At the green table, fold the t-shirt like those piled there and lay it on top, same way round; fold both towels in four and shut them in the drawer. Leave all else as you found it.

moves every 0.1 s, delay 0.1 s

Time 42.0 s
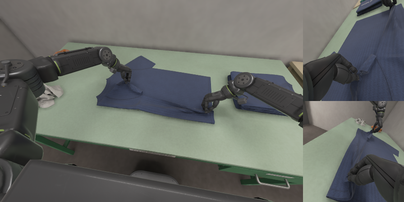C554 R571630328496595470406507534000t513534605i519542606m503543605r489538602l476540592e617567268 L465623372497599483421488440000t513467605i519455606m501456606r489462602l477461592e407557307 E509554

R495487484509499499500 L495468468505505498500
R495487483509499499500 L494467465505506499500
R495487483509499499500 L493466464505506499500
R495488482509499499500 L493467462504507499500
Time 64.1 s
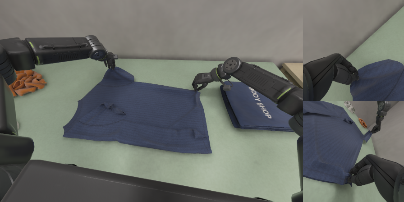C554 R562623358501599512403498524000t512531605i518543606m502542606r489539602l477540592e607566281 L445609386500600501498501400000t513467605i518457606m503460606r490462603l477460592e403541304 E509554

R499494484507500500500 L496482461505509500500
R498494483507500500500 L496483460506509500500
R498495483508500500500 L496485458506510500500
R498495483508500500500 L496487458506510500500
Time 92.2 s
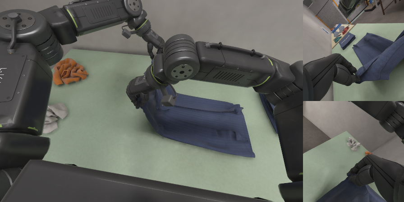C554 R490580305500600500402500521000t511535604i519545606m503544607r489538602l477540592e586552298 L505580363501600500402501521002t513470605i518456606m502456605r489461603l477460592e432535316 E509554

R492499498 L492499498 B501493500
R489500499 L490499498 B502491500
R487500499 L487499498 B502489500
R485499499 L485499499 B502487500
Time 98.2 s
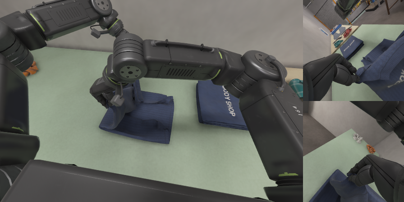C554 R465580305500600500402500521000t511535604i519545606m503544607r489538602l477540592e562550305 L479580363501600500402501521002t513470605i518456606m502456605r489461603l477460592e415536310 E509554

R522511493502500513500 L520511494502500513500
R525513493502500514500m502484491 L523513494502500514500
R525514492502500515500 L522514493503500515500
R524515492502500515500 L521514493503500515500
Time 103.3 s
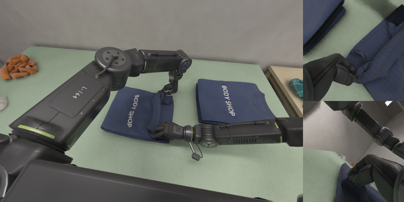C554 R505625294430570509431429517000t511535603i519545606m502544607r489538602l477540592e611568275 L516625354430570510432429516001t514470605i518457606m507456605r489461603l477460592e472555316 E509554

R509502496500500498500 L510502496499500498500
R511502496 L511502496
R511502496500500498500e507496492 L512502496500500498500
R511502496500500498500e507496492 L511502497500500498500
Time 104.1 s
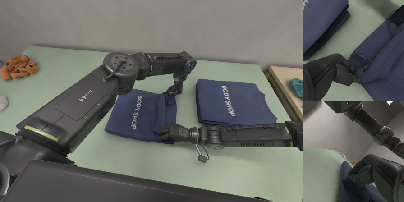C554 R512626293432573509429431517000t511535603i519545606m502544607r489538602l477540592e615566271 L522626353432573509429431517001t514470605i518457606m507456605r489461603l477460592e478558314 E509554

R508501497500500498500e504497495 L507501497
R504501498
hold
L500499499
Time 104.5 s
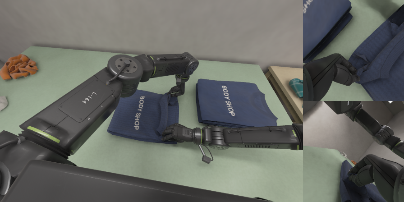C554 R515627292433574509428433517000t511535603i519545606m502544607r489538602l477540592e617565269 L525627352433574509428432517001t514470605i518457606m507456605r489461603l477460592e480559313 E509554

hold
hold
hold
hold
R499499499500500498500t507533480i496474487m503485492r500501501l500501500 L498499499500500498500t505461476i497523488
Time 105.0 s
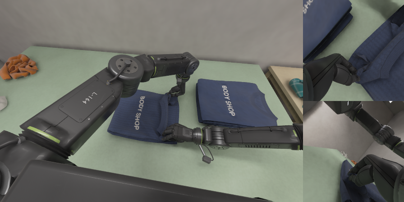C554 R515627292433574509428433517000t511535603i519545606m502544607r489538602l477540592e617565269 L525627352433574509428433517001t514470605i518457606m507456605r489461603l477460592e481559313 E509554

R499499499500500496500t504519491i498488495m502497496r499510502l496508502 L498498499500500496500t502475488i499509496m497502498r499492501l497492502
R499498499499500495500t502490501i499511500m500516499r498524502l497522503 L498497499499500494500t499504499i500487501m497486501r498477502l498479503
R498498499499500494500t502470501i500527499m500528498r498529501l501527501 L498497499499500493500t499524500i499475500m498476500r500470500l499470501
R498498499499500494500t502466501i499524499m501526499r500526499l502524498 L498497499499500493500t498529500i499473499m498475499r501474499l503475498
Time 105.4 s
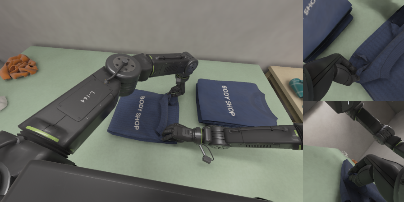C554 R515627292436576509426435517000t511536603i519548607m502549607r489548604l473549594e617564269 L525627352435576509426435517004t514468604i519453606m505451606r488453604l474451594e478558314 E509554

R498498499499500493500i499520498m502517498r502514498 L498498499499500493500t499525499i499479498m498482499r502486498l503485497
R498498499499500491500t500491499i499508499m501506499r502507498l502507498 L497498499499500491500t500510499i500490499r501493499l502493498
R498498500499500489500t500499500l501506498 L497498499498500489500t500502500i500497500m500498500l501495499
R497498500498500487500 L496498499498500487500l500497499
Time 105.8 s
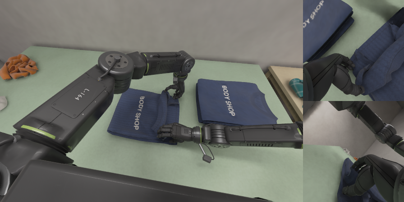C554 R515626292441581508421441518058t513504604i518574605m504574605r489572602l477569593e617563269 L525626352442581508421441518057t513496604i518426605m503427605r490428603l477427592e473558316 E509554

R496498500498500486500i500499500m500499500r500501500l499506499 L496499499498500486500t500499500
R496498500498500486500i500499500 L495499499498500486500t500499500
R495498500498500486500 L495499498498500486500t500498500i500499500r500501500l500501500
R495499501498500486500 L494498498498500486500t500492500i500502500m500502500r500505500l500505500
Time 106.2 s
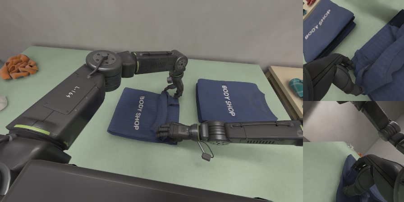C554 R515626292454588506414453519056t513505605i518574605m503574605r489574602l477574592e617562269 L525626352454588507414453519057t513495604i518426606m504427605r490427603l477425592e465558318 E509554

R495499501498500486500 L494498498498499486500t500487500i500505500m500504500
R494499501498500486500 L494499499498499486500i500506500
R494499501498500486500 L493500498498500486500t500506500i500498500m500498500r500496500l500498500
R494499501499500486500 L493500498498500486500l500496500
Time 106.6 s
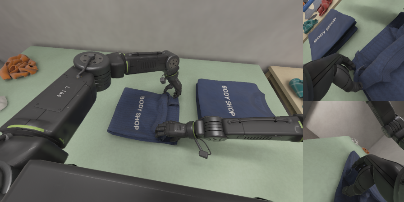C554 R514626293467594504408467520056t513505605i518574605m503574605r489574602l477575592e615562272 L524626352467594505408467519042t513485605i518430606m504430605r490431603l477430592e456560319 E509554

R494500502499500485500 L493499498498500486500
R493500502499500485500 L493500498498500486500
R493500502498500486500 L493500498498500486500
L494500498
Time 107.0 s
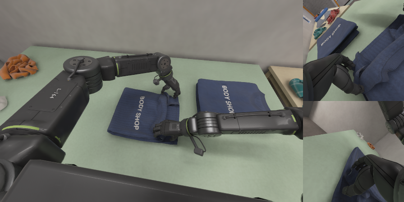C554 R513626293482598503404482520056t513505605i518574605m503574605r489574602l477575592e612561277 L523626351482598503404482520055t513494605i518426606m504426605r490427603l477426592e447563319 E509554

L496500499499500494500
R499500499500500498500
hold
hold
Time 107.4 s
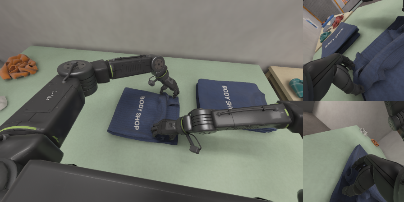C554 R512627294491600501403490521056t513505605i518574605m503574605r489574602l477575592e609560281 L522627351491600502403490520056t513494605i518426606m504426605r490426603l477426592e443566318 E509554

hold
L499499499
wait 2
R498495501499500495500 L498494497500500496500
R496490502499500491500 L496490496499500491500
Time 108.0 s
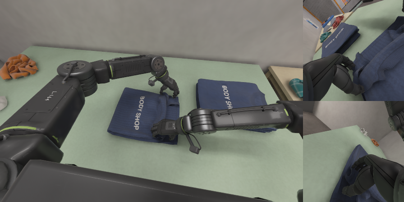C554 R512627294491600501403491521056t513505605i518574605m503574605r489574602l477575592e609560281 L522627351491600501403491520056t513494605i518426606m504426605r490426603l477426592e443566318 E509554

R493487504499500488500 L493487495498500488500
R491487505498500487500 L490487495498500487500
R490489506498500486500 L489489494498500486500
R490492506498500486500 L489493493498500487500
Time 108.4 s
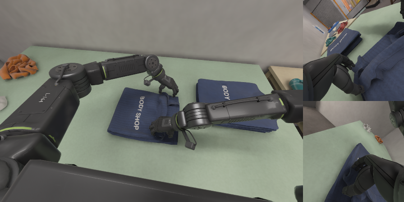C554 R511623295503600500402503521056t513505605i518574605m503574605r489574602l477575592e604556286 L521623350503600500402503520056t513494605i518426606m504426605r490426603l477426592e437567317 E509554

R489496507498500488500 L488496493498500488500
R487498508499500490500 L487499492499500490500
R485501510499500492500 L485501492499500491500
R483502510499500492500 L484502492499500492500
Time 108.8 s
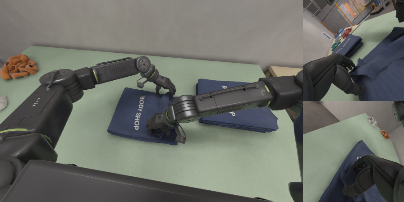C554 R508622298516599498403516520056t513505605i518574605m503573605r489574602l477575592e595551293 L517622348516599498403516520056t513495605i518426606m504426605r490426603l477426592e429571314 E509554

R485503509499500492500e471494516 L485503492499500493500
R487503507499500493500e474494513 L487503494499500493500
R493504504500500495500 L492504494499500495500
R497505501 L497504496
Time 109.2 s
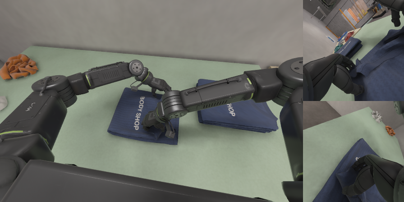C554 R504623301524597496405524520056t513505605i518574605m503573605r489574602l477575592e586549298 L513623346523597497405524520056t513495605i518426606m504426605r490426603l477426592e423575311 E509554

R502505499 L501505496
R504505498 L504504497
R506504498 L506503497
R508502498 L508501497
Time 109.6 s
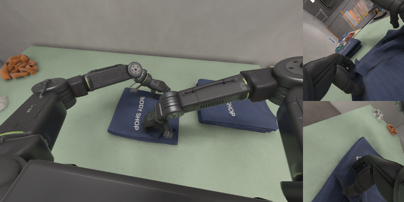C554 R504625301525597497405526520056t513505605i518574605m503573605r489574602l477575592e584550299 L513625345525597497405525520056t513495605i518426606m504426605r490426603l477426592e422576310 E509554

R512501497 L510501496
R515501496 L513500496e509498504
R518501495 L516500496
R521500495 L519499496
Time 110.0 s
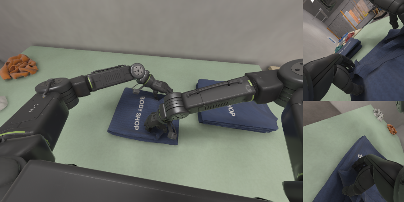C554 R507625300525597497405525520056t513505605i518574605m503573605r489574602l477575592e587550297 L516625344525597497405525520056t513495605i518426606m504426605r490426603l477426592e424577310 E509554

R522500495 L520499495
R523500495 L521499495
R522500495 L520499495
R522500495 L519499496
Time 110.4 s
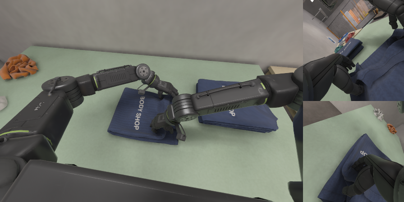C554 R514625299525597497405525520056t513505605i518574605m503573605r489574602l477575592e594549294 L523625343525597497405525520056t513495605i518426606m504426605r490426603l477426592e428576312 E509554

R520500496 L518500496
R519501496 L518500496
R518501496e514496489 L517500495
R518501496r500499501e514495489 L517500496
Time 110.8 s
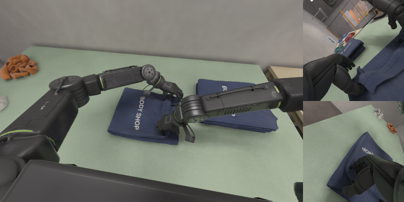C554 R520626298525597497405525520056t513505605i518574605m503573605r489574602l477575592e599549290 L528625342525597497405525520056t513495605i518426606m504426605r490426603l477426592e433577313 E509554

R518501495 L517500496
R518501496 L517500496
R518502496 L517501495
R518502496 L516501496
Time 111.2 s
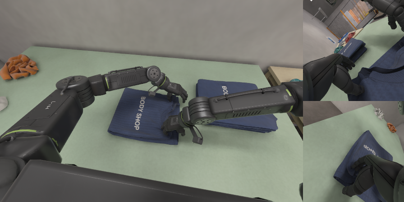C554 R526626297525597497405525520056t513505605i518574605m503573605r489573603l477575592e604548286 L534626341525597497405525520056t513495605i518426606m504426605r490426603l477426592e437577314 E509554

R517502496r500501499 L516501496
R517502496m500501500 L516501496
R517502496 L517501496e517499503
R516501496 L516501496
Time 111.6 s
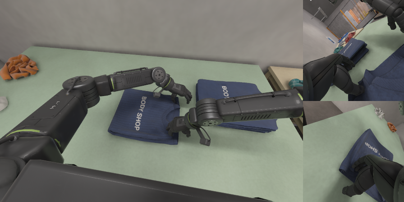C554 R532627296525597497405525520056t513505605i518574605m503573605r489574602l477575592e609548282 L539626340525597497405525520056t513495605i518426606m504426605r490426603l477426592e441578314 E509554

R511501497 L512500497
hold
R502500498
hold
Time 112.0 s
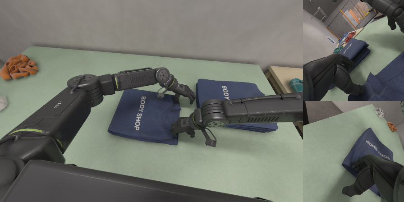C554 R535627296525597497405525520056t513505605i518574605m503574605r489574602l477575592e612548278 L542626340525597497405525520056t513495605i518426606m504426605r490426603l477426592e445577315 E509554

hold
hold
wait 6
R506501498t500498500i500502500m500502500r500502500l500502499 L504499498t500502500i500498500m500498500r500497500l501499500
R513502497 L509499498
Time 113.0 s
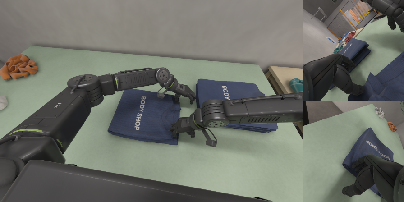C554 R535627296525597497405525520056t513505605i518574605m503574605r489574602l477575591e612548278 L543626340525597497405525520056t513495605i518426606m504426605r490426603l477426592e445577315 E509554

R517502496 L512499497l500498500
R517501496 L512499497l500498499
R513500496 L509499497
R508500497500500500500 L506499498
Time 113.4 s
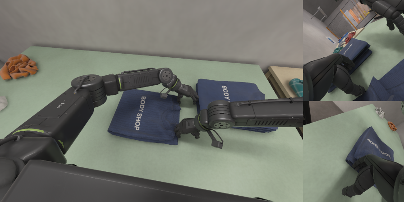C554 R540628295525597497405525520060t513503605i518575605m503575605r489576602l476577591e615548274 L546626339525597497405525520060t513497605i518424606m504425605r490424603l478425592e448577315 E509554

R503498497500502503500 L502498500500497502500
R500496498501504505500 L500496500500494505500l499497499
R496492498502506508500 L497493501500492508500
R493489498502507509500 L494490502501492509500
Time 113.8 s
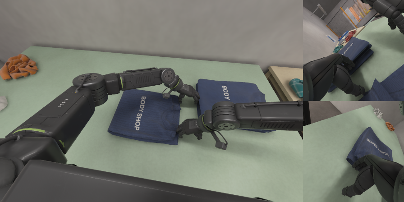C554 R542627294522598497405522522060t513503605i518575605m503575605r489576602l476577591e618548270 L547626339522597497404522517060t513497605i518424606m504425605r490424603l478425592e450576315 E509554

R490486497502507509500 L491488504501491510500
R487485498502507509500e505498492 L489487505500491510500
R485485498503507509500 L487487506500491510500
R485486498503507509500 L487487506500491509500e497476505
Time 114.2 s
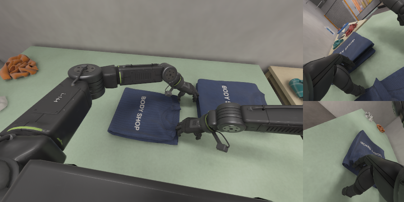C554 R539623294512599498405512530060t513503605i518575605m503575605r489576602l476577591e620548266 L545623341512599499401512507060t513497605i518424606m504425605r490424603l477424591e449569318 E509554

R485488498503507509500 L486489506500491509500e499476505
R485491498502507509500 L487492505500491509500
R485495499502507508500 L487495505500491508500
R485497499502506507500 L488497504500491507500
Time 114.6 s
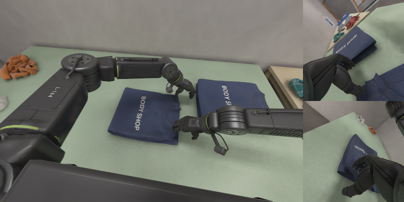C554 R534620294502600500407502538060t513503605i518575605m503575605r489576602l476577591e621549265 L540620343502600500400502498060t513497605i518424606m504425605r490424603l477424591e448561319 E509554

R484499498503506506500 L487499505500491506500
R484500498503506505500 L487499504499491505500
R484500498503506505500 L486500504499491505500
R484501499503506505500 L486501504499490505500
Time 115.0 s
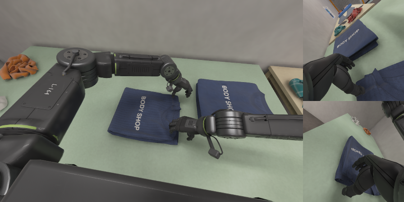C554 R529619293496600502410495544060t513503605i518575605m503575605r489576602l476577591e621553265 L536619344495600499401495488060t513497605i518424606m504425605r490424603l477424591e447557320 E509554

R483502499502507504500 L486501505500490505500
R483503499502507504500 L486502504499490505500
R483504499503507504500 L485503504499491505500
R483504499503506505500 L486504503499491505500
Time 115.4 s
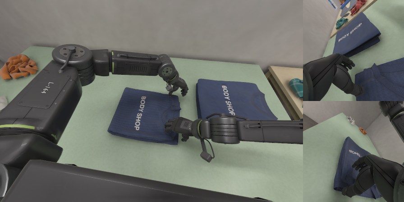C554 R524620293492600505414490550060t513503605i518575605m503575605r489576602l476577591e619559267 L532620346490599497403490477060t513497605i518424606m504425605r490424603l477424591e445555320 E509554

R487503499 L489503502
L493502501500496503500
hold
hold
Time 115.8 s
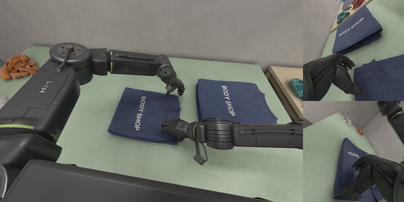C554 R520621293488599508416486553060t513503605i518575605m503575605r489576602l476577591e618564268 L529621347486599496405486471060t513497605i518424606m504425605r490424603l477424591e445554320 E509554

hold
hold
R500506500 L501506499
R501512501 L503512498499500501500
R502516502500499500500 L504517498499500502500e510507499
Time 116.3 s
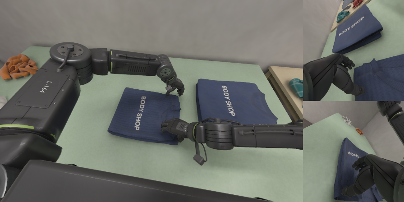C554 R520622293488599508417486553060t513503605i518575605m503575605r489576602l476577591e618565268 L529622347486599496406485471060t513497605i518424606m504425605r490424603l477424591e445554320 E509554

R502517501500498500500 L504518497
R502515501 L503517498500500502500
R501513500500498500500 L501515498499500502500
R500511500 L501511498
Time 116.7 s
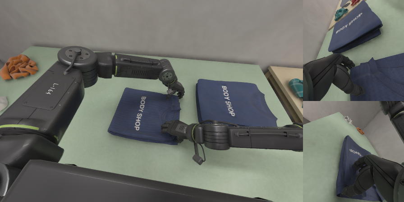C554 R521627294488599508416486552060t513503605i518575605m503575605r489576602l476577591e617567267 L530628347484599495406483471060t513497605i518424606m504425605r490424603l477424591e448557320 E509554

R500509500 L500509499500500501500
R499508500 L499508499
R499507499 L499507499
R499506499 L499506499
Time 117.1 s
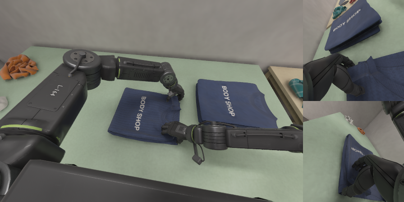C554 R521630294488599507415486551060t513503605i518575605m503575605r489576602l476577591e617569267 L530631346482598494406482471060t513497605i518424606m504425605r490424603l477424591e450559320 E509554

R499505499 L499505499
R500504499 L499505499
R500503500
R500503500 Li500500499m500498501
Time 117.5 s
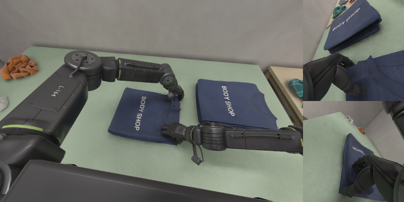C554 R521632295488599507415486551060t512503605i518575605m503575605r489576602l476577591e617570267 L531632347483598495406482471060t513497605i518424606m504425605r490424603l477424591e450560320 E509554

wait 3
Lm499497502
hold
hold
L498504499m500496502
hold
Lm500495502
Rt501499500m500500501
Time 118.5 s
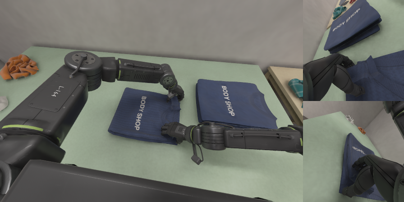C554 R521632295488599507415486551059t512503605i518575605m503576605r489576602l476577591e617570268 L531632347484599495406483471060t513497605i518424605m503426605r490424603l477424591e450560320 E509554

hold
Lm500494501
hold
Rt501499500
Rt501501500i500498500m500499500r500498500l500496501 Lt500499499i500504500m500498501r500501500l500502500
R499502500t500505500i500495500m500495499r500494500l500491501 L498505499499500502500t500495500i500507501m500504501r500504500l500505501
R498502501501500501500t500506500 L496505499498500503500m500505500l500505500
R496502501501500502500t500506500i500495500m500495500r500495500l500494500 L495504498498500504500t500494500i500506500m500505500r500504500l499502499
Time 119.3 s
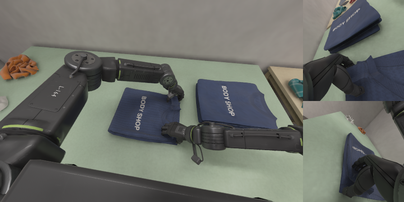C554 R521632295488599507415486551055t512505604i518573605m503573605r489572602l477571592e617570267 L531632347483598495406483471055t513495604i518429605m503428605r490426603l478429593e450560320 E509554

R496502502t500506500i500495500m500495500r500495500l500494500 L494504498498500504500t500495500i500505500m500505501r500505500
R495502502501500502500t500505500i500495500m500495500r500495500l500494500 L494503497498500505500t500495500i500505500m500504501
R496502502502500502500t501505500i500495500m500495500r500495500l500494500 L494503497t500495500i500505500m500504501r500505500l500502499
R496502502502500503500t501505500i500495500m500495500r500495500l500494500 L494503497499500505500t500495500i500505500m500504501r500505500l500505500
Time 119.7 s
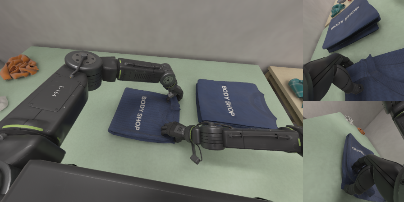C554 R520633295487599508415484551044t512511604i518567605m503568605r489567602l476563592e616571268 L529633346480598494407479471043t513490604i518435605m503435604r490431603l477430592e450560320 E509554

R496502502502500504500t501505501i500495500m500495500r500495500l500494500 L494503498499500505500t500495500i500505500m500503501r500505500l500506500
R496502502502500504500i500495500m500495500r500495500l500495500 L494503498498500505500t500495500i500505500m500503501r500505500l500506500
R496502502502500504500t500504501i500495500m500495500r500495500l501495500 L494502498498500505500i500505500m500503501r500506500l500505500
R496502501502500504500t500504500i500495500m500495500r500495500l501495500 L494502498498500505500t500496500i500504500m500503501r500506500l500505500
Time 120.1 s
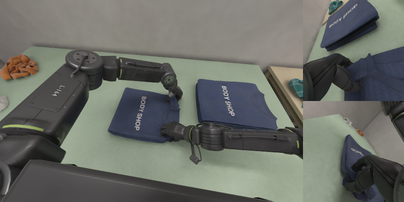C554 R519632296483598510416480550033t512516604i518562605m503562605r489561602l476557592e616572267 L528633346476597492408474471032t512486604i517441605m503441604r490437603l477437592e451559320 E509554

R496503502503500504500t500504500i500494500m500495500r500495500l500495500 L494502498499500505500t500495500i500504500m500503501r500506500l500505500
R496502502503501504500t501504500i500494500m500495500r500495500l500495500 L495501498499500504500i500504500m500503501r500506500l500505500
R496502502503501504500t501504500i500494500m500495500r500495500l500495500 L495501498499500504500t500495500i500504500m500503501r500506500l500505500
R496502502502500504500t501504500i500493500m500495500r500495500l500495500 L495501498498500504500t500495500i500504500m500504501r500506500l500505500
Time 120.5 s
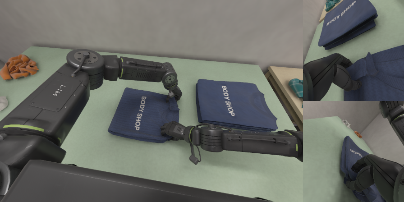C554 R518632297479597513417476550023t512521604i518557606m503557605r489556602l477550592e616574265 L527633345471595491409470472023t512482605i517446605m503447605r490445603l477443592e452558320 E509554

R496502501502500504500t501504500i500493500m500494500r500495500l500495500 L494500498498500505500t500494500i500505500m500504501r500506499l500505500
R496501501502500504500t501504500i500492499m500494500r500495500l500495500 Lt500494500i500505500m500504500r500506499l500505500
R496501501502500503500t501505500i500491499m500494500r500494500l500495500 L495500498499500504500t500493500i500506500m500505500r500506500l500505500
R496502501502500502500t501506500i500491499m500494499r500494500l500495500 L496500499499500503500t500492500i500506500m500505500r500505500l500505500
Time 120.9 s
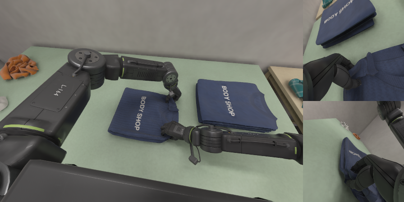C554 R517632297475596515418471549015t512523605i518551606m503551606r489550603l476544592e617576264 L525633345467594490410465472016t513479605i517450606m503451605r490451602l477450592e453558320 E509554

Rt501507500i499492499m500493499r500494500 Lt500496499i500507499m500505500r500505500l500505500
Rt501502499i499491498m500493499r500493499 L497500499i500508499m500506500r500506500l500505500
R498502500i499496498m500494499r500493499 Li500508498m500507499r500506500l500505500
R498502500m500493499r501493499 Li500508498m500507499r500506499l501505500
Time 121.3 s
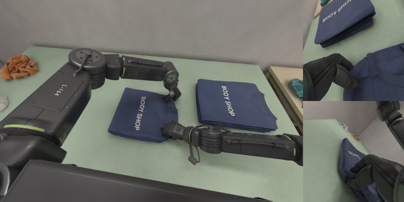C554 R516632298474595516418469548011t511523605i518547607m503546606r489545603l476540592e616577263 L525633345465593489411463472013t513480605i518454606m503456606r489457603l476456592e454558320 E509554

Rm500493499 L498499499t500488498i499505498m500503498
R499502500t502504500m500495499 Lt502472492i498512495m501505496
Rt503516496i499492497m501495497 Lt504459482i498519490m501509494
Rt505531489i499484494m501492495 Lt506454477i498521489m501512494
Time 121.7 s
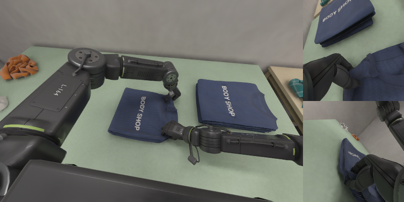C554 R516632298474595516418469548011t511521605i518546606m503543607r489541603l476540592e616577263 L524633345465593489411463472009t512480605i516459605m504458605r489460603l477460592e453558320 E509554

Rt507542479i498478489m502488493 Li499521489
Ri498478489m502488493 Lm500512493
Rt506538479i498476488m503487493r501493496 Lt506456477i497522488m501514493
Rt506539478i497476488 Li497522487
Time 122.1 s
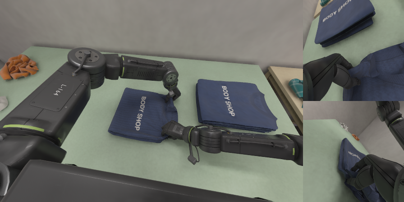C554 R516632298474595517418469548004t512527604i518545606m501542606r489541603l476540592e616577263 L524632345465593489411463472007t512478605i518459605m504458606r488459603l477460592e453558320 E509554

Ri497475487m503486493
Rt506540478i497475487m503486493 Lt507455476m502514492
hold
Rr502495498
